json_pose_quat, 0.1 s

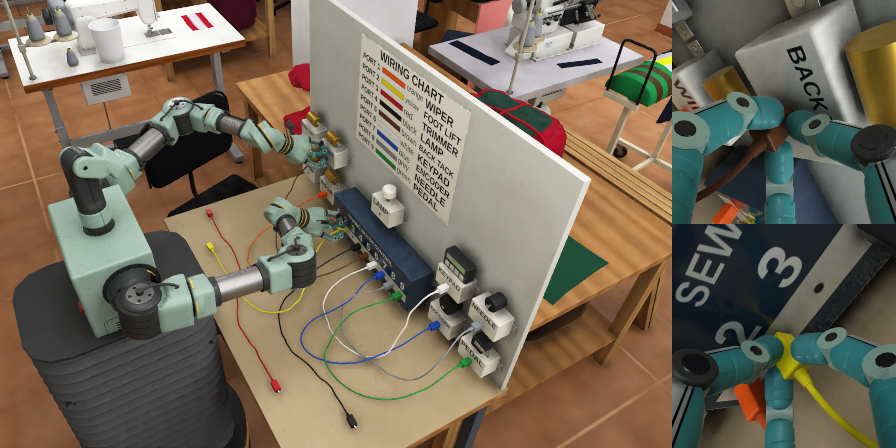R 681 19 79, 82 -5 -57, -57 -7 -82, 9, tips 0 -9 147, 12 7 143, -14 4 143. L 715 192 229, 81 0 -58, 58 8 81, 10, tips 0 10 147, 17 1 144, -8 -8 142. Base. Camera -11 -1082 1287, 39 63 -68, 86 -51 2
{"right": {"position": [0.681, 0.019, 0.079], "rotation": [0.299, -0.640, 0.613, -0.354], "gripper": 0.009, "thumb": [0.000, -0.009, 0.147], "index": [0.012, 0.007, 0.143], "middle": [-0.014, 0.004, 0.143]}, "left": {"position": [0.715, 0.192, 0.229], "rotation": [0.335, 0.602, 0.655, 0.311], "gripper": 0.010, "thumb": [0.000, 0.010, 0.147], "index": [0.017, 0.001, 0.144], "middle": [-0.008, -0.008, 0.142]}, "base": [0.000, 0.000, 0.000]}

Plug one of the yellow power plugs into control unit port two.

{"right": {"position": [0.683, 0.019, 0.077], "rotation": [0.298, -0.639, 0.614, -0.355], "gripper": 0.000, "thumb": [0.000, -0.004, 0.144], "index": [-0.011, 0.000, 0.129], "middle": [0.011, 0.000, 0.129]}, "left": {"position": [0.719, 0.191, 0.227], "rotation": [0.335, 0.602, 0.655, 0.309], "gripper": 0.004, "thumb": [0.000, 0.007, 0.144], "index": [-0.011, 0.001, 0.129], "middle": [0.011, -0.001, 0.129]}}
